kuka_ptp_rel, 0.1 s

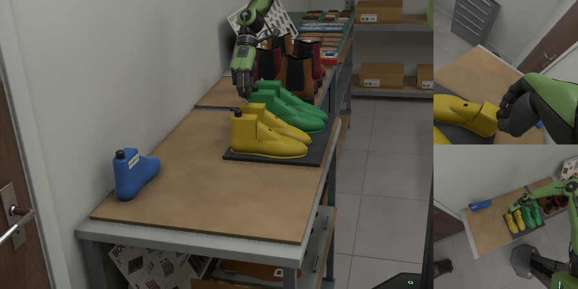R joints -51 110 90 22 82, 443 -443 208, 0 0 -100, 81 58 0, 17, tips 14 31 123, 24 64 125, 6 64 125, -10 43 57. Torso joints 871. Base. Camera 1344 859 746, -47 -78 -41, -84 54 -7

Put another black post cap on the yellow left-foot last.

PTP_REL {A1 -0.48, A2 -1.37, A3 -2.64, A4 3.10, A5 -2.14}
GRIP(2.9)
